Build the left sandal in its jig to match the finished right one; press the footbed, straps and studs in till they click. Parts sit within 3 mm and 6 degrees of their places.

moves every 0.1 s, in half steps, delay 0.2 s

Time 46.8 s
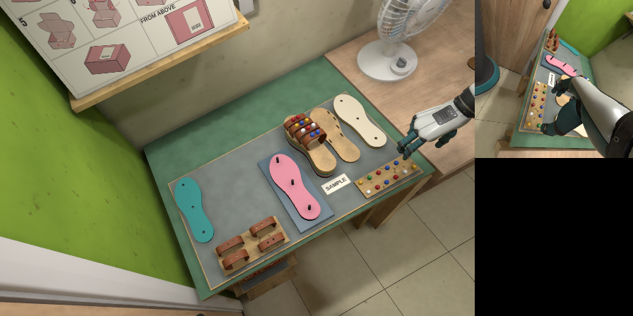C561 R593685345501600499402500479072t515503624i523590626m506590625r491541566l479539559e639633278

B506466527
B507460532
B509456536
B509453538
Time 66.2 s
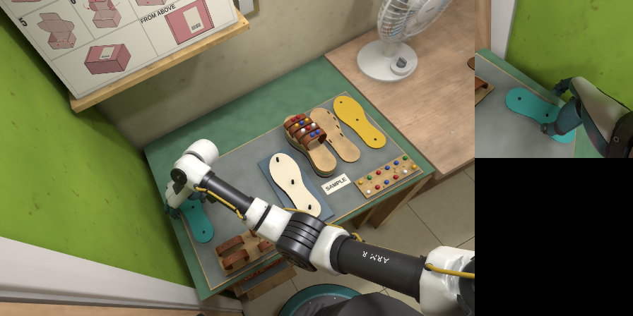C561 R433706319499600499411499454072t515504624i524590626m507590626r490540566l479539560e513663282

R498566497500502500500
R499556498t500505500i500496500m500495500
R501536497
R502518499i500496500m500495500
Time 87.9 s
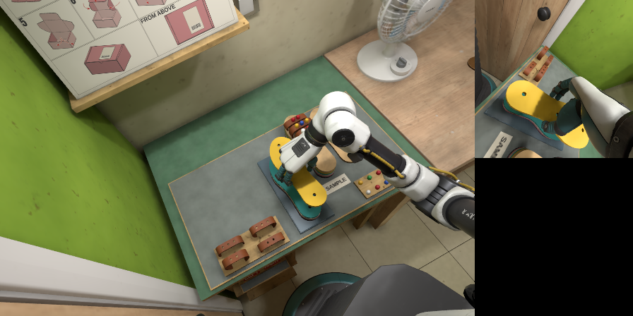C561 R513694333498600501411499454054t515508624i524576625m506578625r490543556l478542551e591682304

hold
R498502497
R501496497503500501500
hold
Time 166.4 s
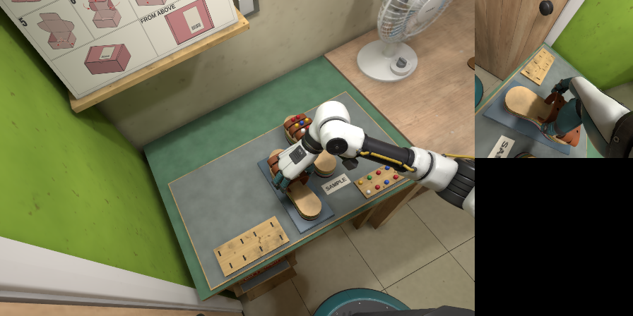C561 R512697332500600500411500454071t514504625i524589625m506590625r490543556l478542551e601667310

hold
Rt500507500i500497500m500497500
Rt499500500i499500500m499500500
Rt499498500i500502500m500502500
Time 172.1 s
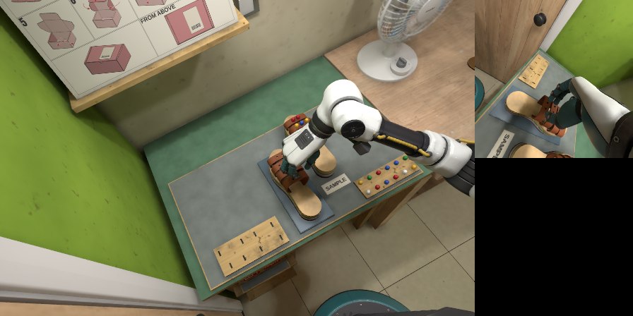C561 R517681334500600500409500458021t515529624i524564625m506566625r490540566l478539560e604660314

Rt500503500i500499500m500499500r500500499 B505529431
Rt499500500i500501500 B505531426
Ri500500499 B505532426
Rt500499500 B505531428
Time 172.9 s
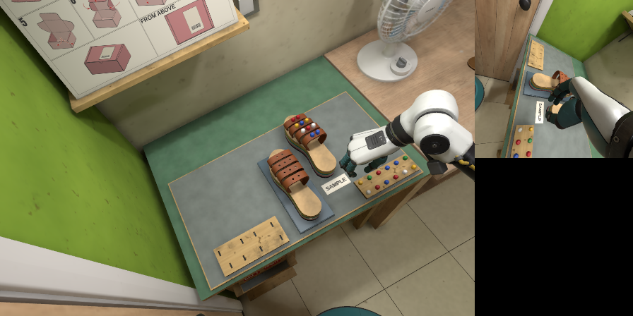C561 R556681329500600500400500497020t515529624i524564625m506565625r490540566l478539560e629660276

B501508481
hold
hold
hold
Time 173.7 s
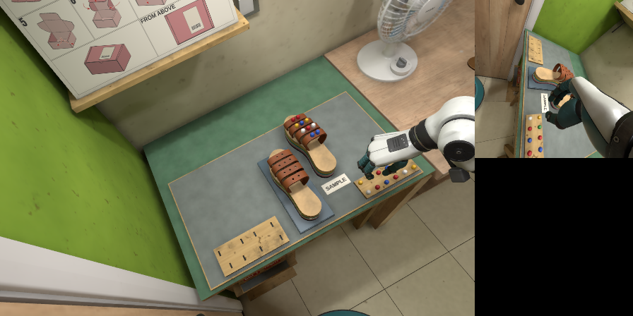C561 R562681328500600500400500504020t515529624i524564625m506565625r490540566l478539560e632660269

R513506506500530500500
R513508506500534500500
R513510506500538500500
R513512506500538500500
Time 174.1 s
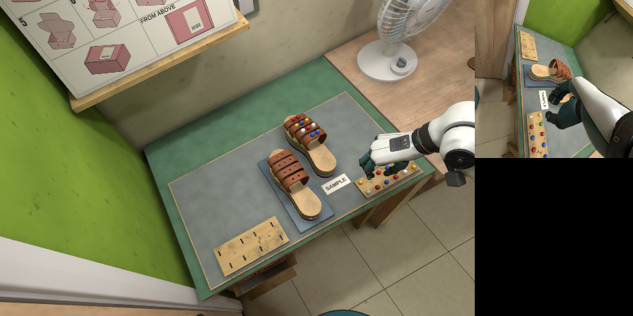C561 R564683329500600500402500522020t515529624i524564625m506565625r490540566l478539560e637658267

R513514506502538499500
R512520507502538499500
R512536507500530500500
R514556507500522500500
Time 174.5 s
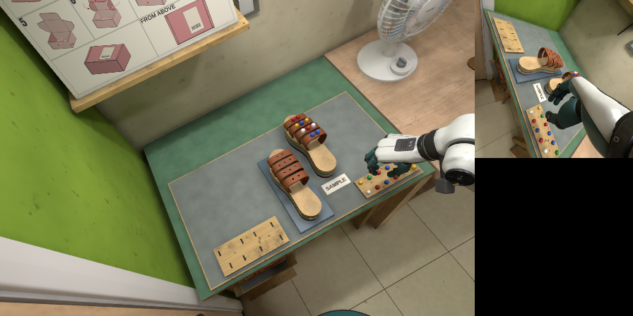C561 R567686330500600500412500547020t515529624i524564625m506565625r490540566l478539560e641658263

R514580507500512500500
R512594507
R509588503
R507570503
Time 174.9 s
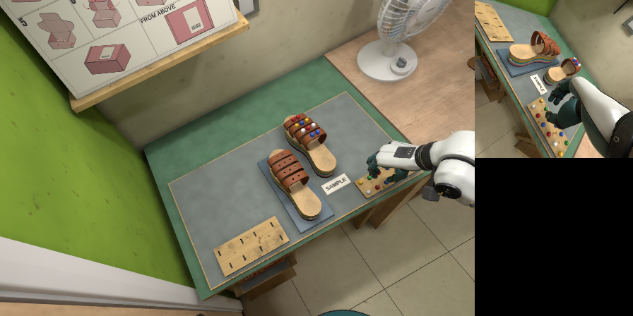C561 R570701332499600499417500556020t515529624i524564625m506565625r490540566l478539560e639666257

R503538501502500499500
hold
hold
hold
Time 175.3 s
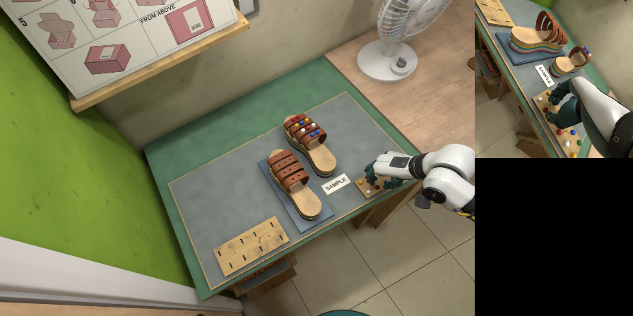C561 R572711332500600500417500556020t515529624i524564625m506565625r490540566l478539560e636670254

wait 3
R499520498
R499538498
R499538498
R499520498
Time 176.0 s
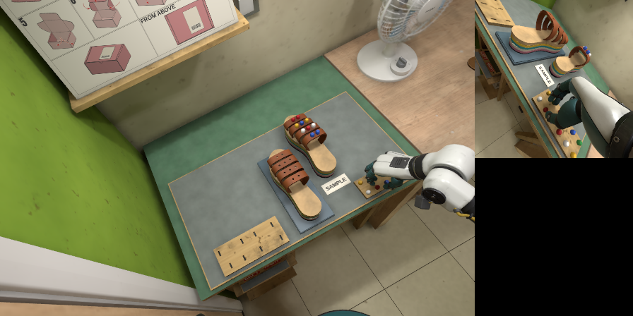C561 R572714332500600500417500556020t515529624i524564625m506565625r490540566l478539560e635672253

hold
R499500498
Ri500500501
Rm500500501
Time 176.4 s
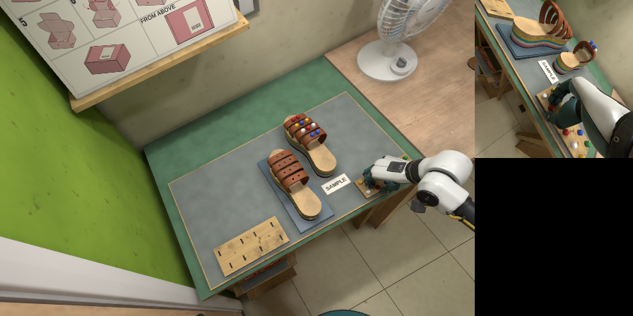C561 R572717333500600500417500556020t515529624i524564625m506564625r490540566l478539560e634673252

Ri500501501
Rt500504500i500496500m500495500
Ri500495500m500495500
Rt500504500i500495500m500495500
Rt500504500i500494500m500495500
Rt500504500i500494500m500495500
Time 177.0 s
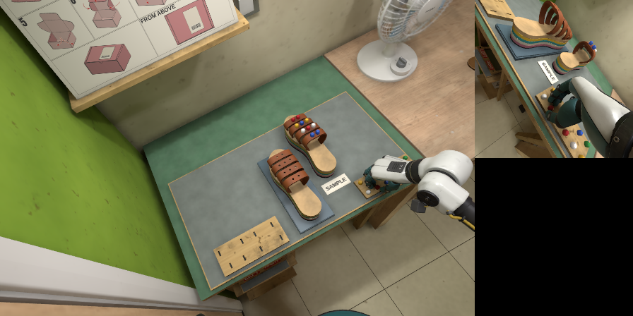C561 R571717333500600500417500556014t515532624i524562626m506561625r490540566l478539560e634673252

Rt500502500i500493500m500495500
Rt500499500i500493499m500500499
Rt500504499i499497499m500498499r500500499l500500499
Rt500505499i499500499m500497499r500500497l501501498
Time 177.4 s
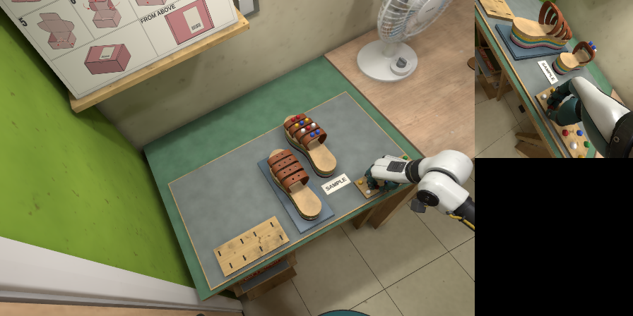C561 R571717333500600501417499556007t515534625i524556626m506557626r490540566l478539560e634673252

Rt500506498m500496499l501500497
Rt500505499m500497499r500500497
Ri500499500r500501498l500500498
hold
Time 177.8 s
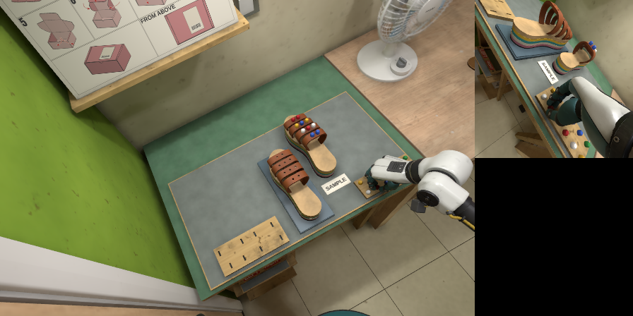C561 R571717333500600500417500556006t515535624i524555625m506556626r490540564l479539558e634673252

Rl500501499
R501498497
R501490497
R499486498
R497484499
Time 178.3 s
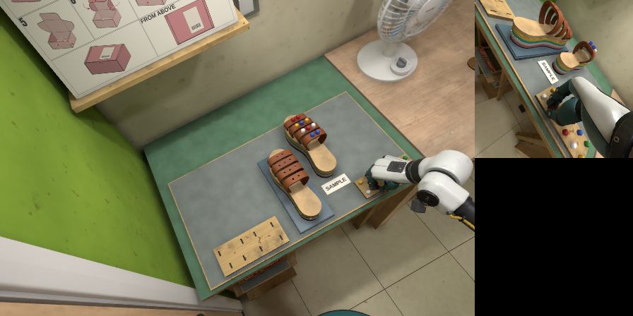C561 R572717332500600500417500556006t515535625i524555626m507556626r490541562l479540556e634673252

R499490496502502503500
R505494489506502508500
R506500487507500510500
R503506491
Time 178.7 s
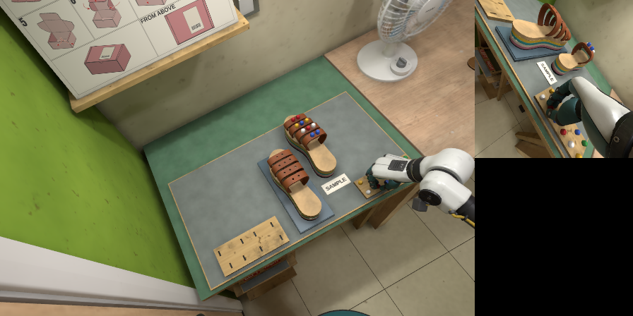C561 R572715332499600501418498557006t515535625i524555626m507556626r490541562l479540556e637671252

R498508497
R497508499
R497508499
R499506498
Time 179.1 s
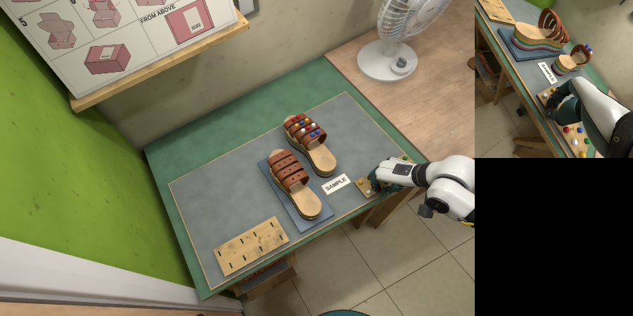C561 R572716331495600504418494556006t515535625i524555626m507556626r490541562l479540556e639671250

hold
hold
R499478498t500506498m500496498r499500499l500500499
R494452499t500507498i500498499r499501498
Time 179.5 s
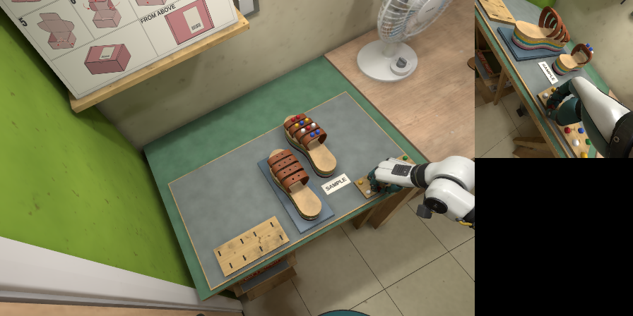C561 R572717331495600504418494556006t515535625i524555626m506556626r490541562l479540556e639671250

R484420501l500500498
R469406501t500506498r500501498
R446410505
R423426508
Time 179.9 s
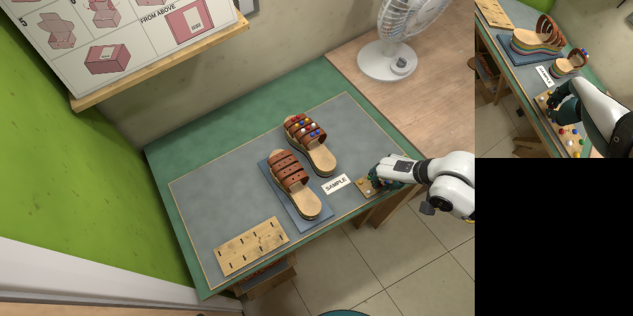C561 R571707331495600504418494556005t515535624i524555626m507556625r490542560l478540554e642666254

R406442510
R398454513
R396460514
R396462514
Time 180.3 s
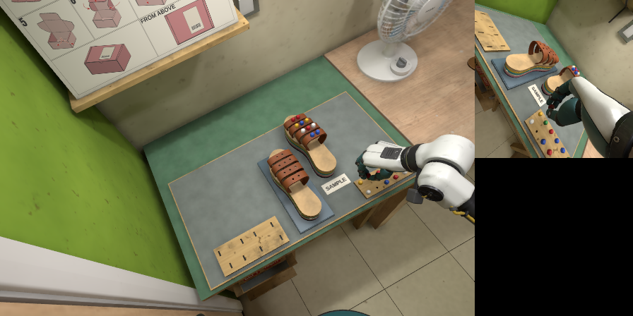C561 R558694333495600503418494556005t515535624i524555625m507556625r490542559l478540554e626673258

R398466520
R396472528
R400480540
R403490550
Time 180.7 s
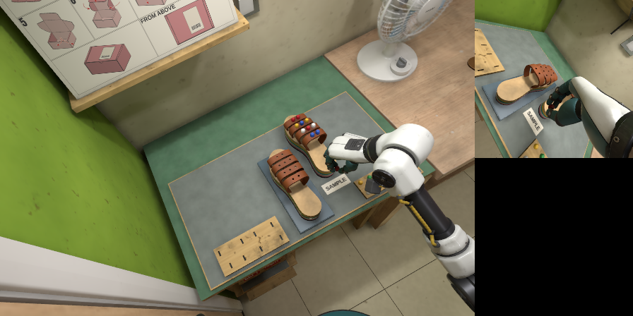C561 R535686337495600503418494556005t515535624i524555625m507556625r490542559l478540554e587677263

R410496555
R413502558
R424518553
R438534544
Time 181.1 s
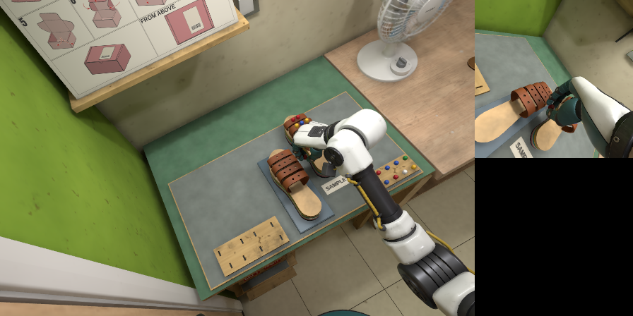C561 R515685348495600502417495556005t515535624i524555625m507556625r490542559l478540554e567666268

R462548525
R481550511
R498534501
R503512498
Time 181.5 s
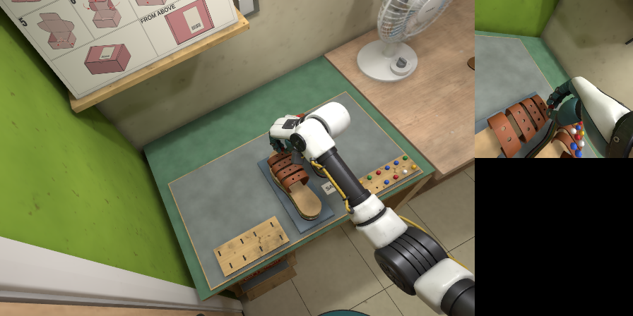C561 R504693355496600502417495556005t515535624i524555625m507556625r490542559l478540554e560658271

hold
hold
hold
hold
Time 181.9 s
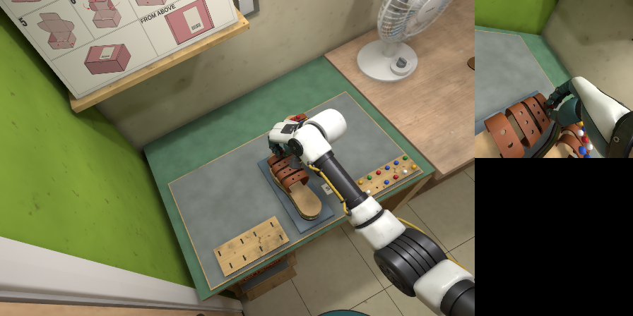C561 R504696356495600503418494556005t515535624i524555625m507556625r490542559l478540554e560659270

hold
hold
R502496496
hold
R501496497
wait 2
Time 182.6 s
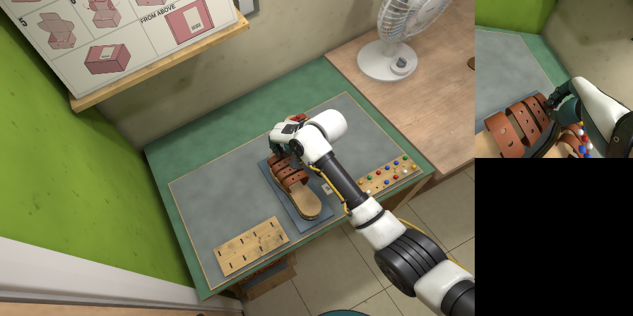C561 R504696356495600503418494556005t515535624i524555625m507556625r490542559l478540554e560660270

R501498497t501508498r500500499l500501499
R501502497m499495498
R501504497r500501498
R498502497
R499500498
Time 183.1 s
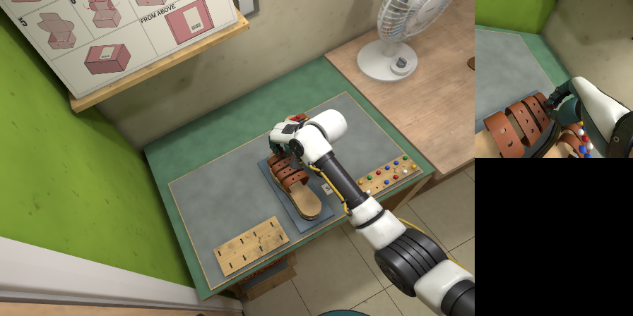C561 R504697356495600503418494556005t516536624i524555626m506556625r490542558l478541553e560659270

Rl501500499
hold
R499496498
R498496497
R496496493
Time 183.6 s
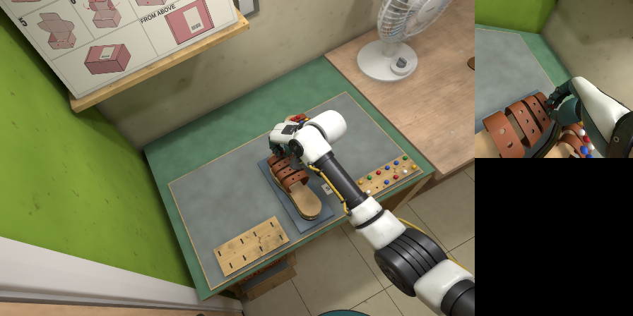C561 R504697356495600503418494556005t516536624i524555626m506556625r490543557l479541552e560659271

R499498491
R502498492t499508497m500496498
R504498495
R504498499
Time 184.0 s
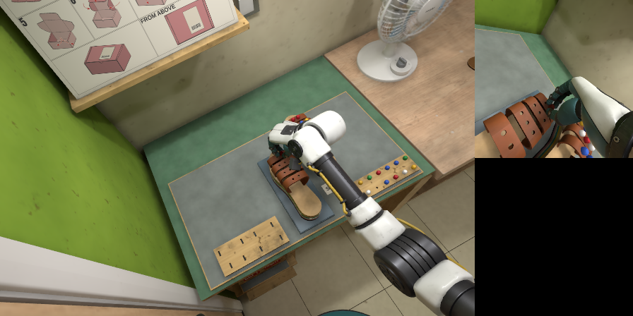C561 R504698356495600503418494556005t516536624i524555626m506556625r490543557l479541552e560660270

hold
R500498500
hold
Rt499505499m500496499
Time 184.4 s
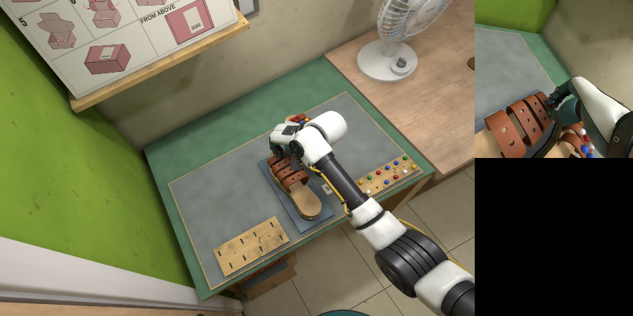C561 R505698356495600503418494556005t516536624i525555626m506556625r490543557l479541552e561660270

R498496497t500502500i500499500m500499500
Rt500499500i500501500m500501500
R498496497t500497500i500504500m500503500
R498494497t500496500i500505500m500505500
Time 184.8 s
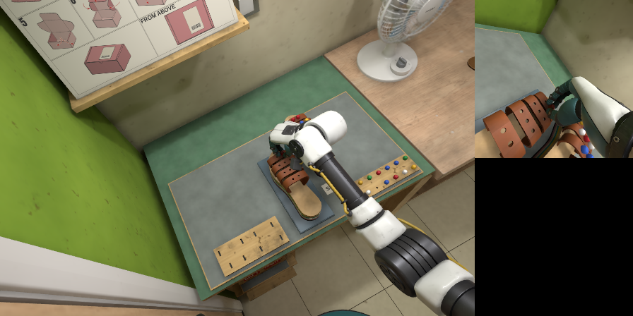C561 R504698356495600503418494556006t516535624i525555626m506556626r490543557l479541552e560659270

R498486497497500495500t500497500m500504500
R499478496493500490500t500497500
R499478496
Rt500499500i500503500m500501500r500499501l500500501
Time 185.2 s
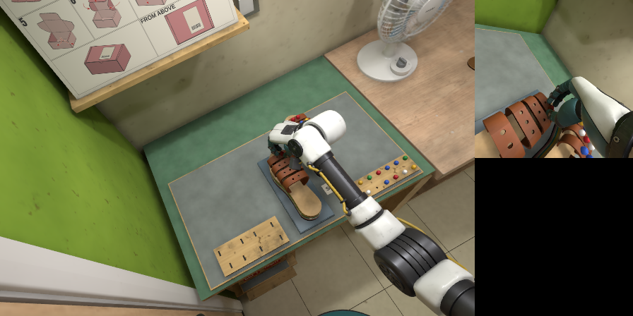C561 R504697356497600502417497556013t515532624i525560626m506561626r490543557l479541552e559657272

Rt500501500r500498504l500499502
Rt500501500i499502499r500499504l500498505
Rr500499503
Ri499500500r500500502l500500503
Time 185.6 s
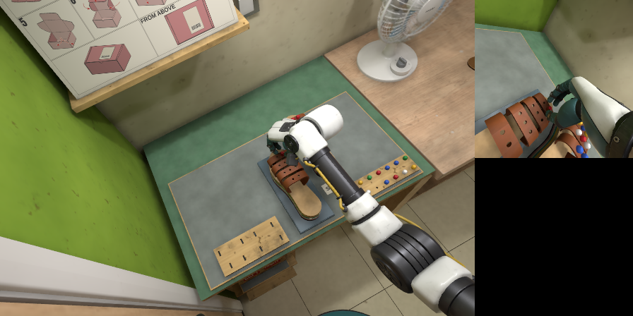C561 R504695356499600500417499556016t515531624i525563626m506562626r490541560l479540553e558656272

Rr500500502l500500503
Rr500500502
Rr500500502
R499496496r500500502
Rr500500502
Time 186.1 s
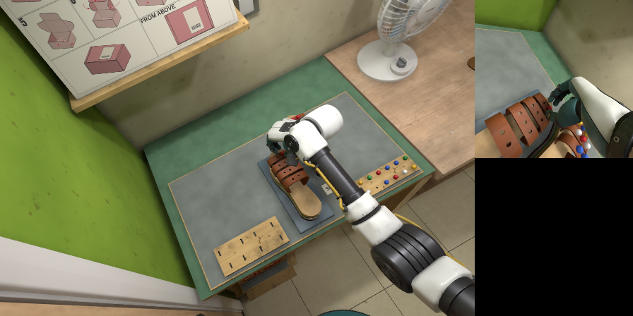C561 R504695356499600500417499556016t515532624i523563626m506562626r490541565l478539559e558656272

R499496496
Rr500499501
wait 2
R506466494501500497500t500497501i500502500m500503500
R517438486
R542440470t500497500
R569466449
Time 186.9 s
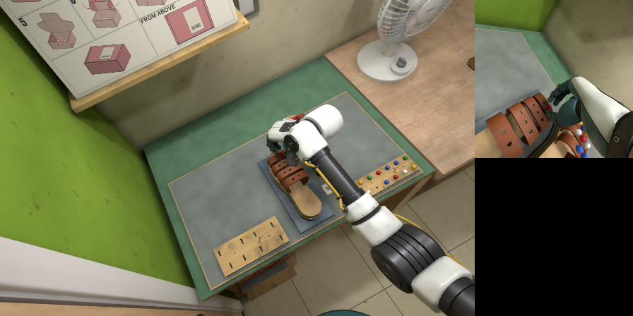C561 R505691355500600500417500556018t515531625i523564626m506564626r490540566l478539559e559657272

R586486438
R589490436
R597498443
R599506454497500499500
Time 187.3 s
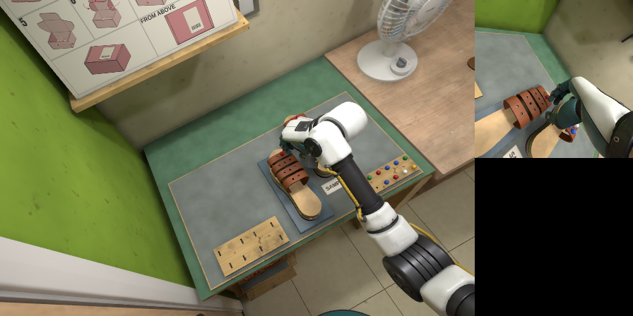C561 R518685346500600501418500557022t515528624i524565626m506565626r490540566l478539559e571670266

R602516473
R606524490
R607530506
R605534514
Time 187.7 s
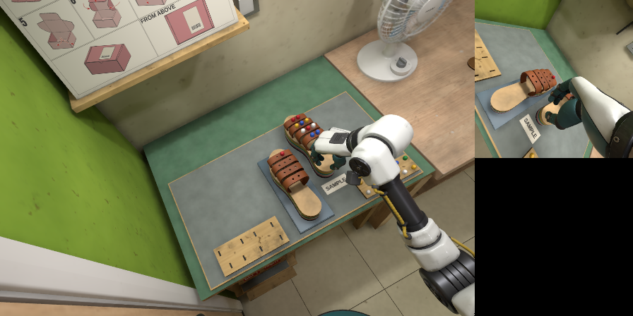C561 R538687338500600501418500557022t515528624i524565626m506565626r490540566l478539559e594676264

R600536517
R598542517t500501500i500499500m500499499
R585554513
R576566510
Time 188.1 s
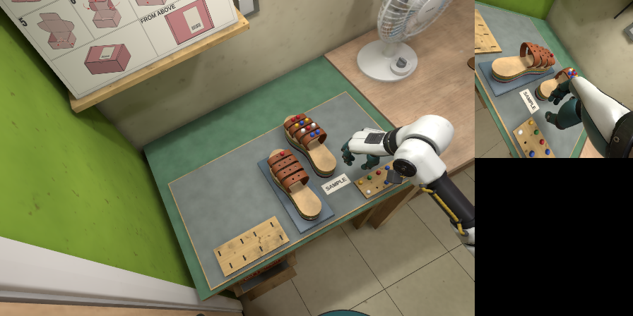C561 R559694341500600500417500556022t515528624i524565626m506565626r490540566l478539559e620672264

R557566506
R538556503
R517532501
R506512498
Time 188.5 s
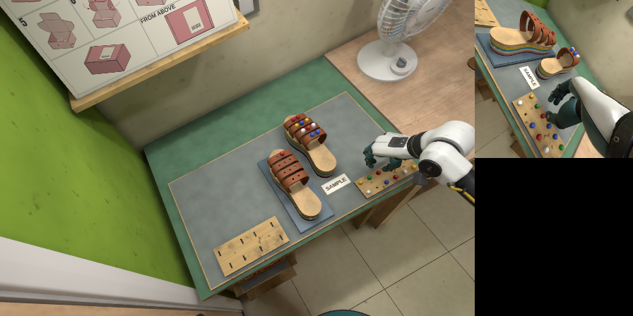C561 R574707344500600500417500556020t515529624i523564626m506564625r490540566l478539559e631669261

hold
hold
hold
hold
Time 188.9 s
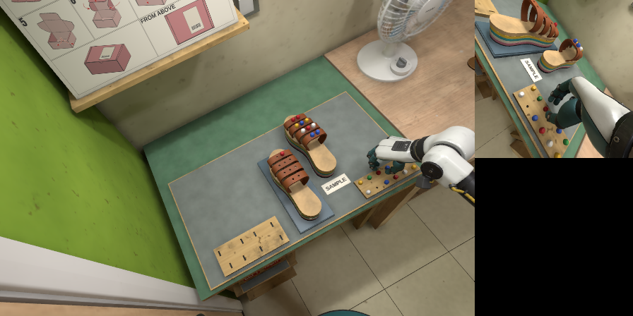C561 R575711344500600500418500557020t515529624i523564626m506564625r490540566l478539559e631669260

hold
R496496501
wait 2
R498498497
hold
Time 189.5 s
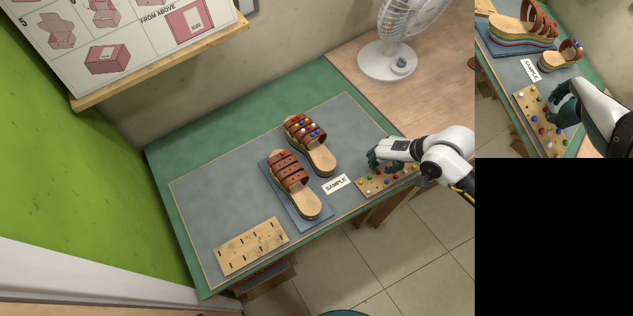C561 R575711344500600500417500557020t515529624i523564626m506564625r490540566l478539559e631669261

hold
R499510498
R501522497
R501530497
R501526497t500504500i500495500m500496500
R499518498
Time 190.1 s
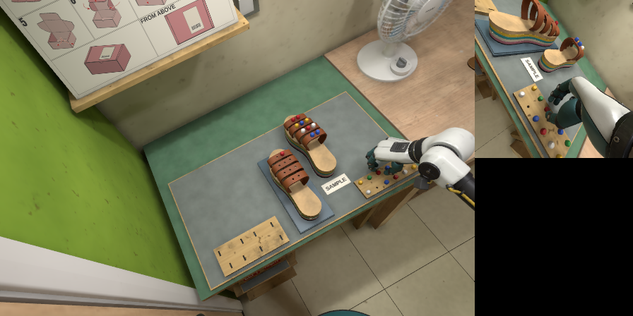C561 R575714344500600500417500557020t515529624i523564626m506564625r490540566l478539559e629671260

R499510498t500504500i500494500m500496500
R499502498t500504500i500494500m500496500
Rt500504500i500498500m500496500
Rt499504500i500500499m500496500
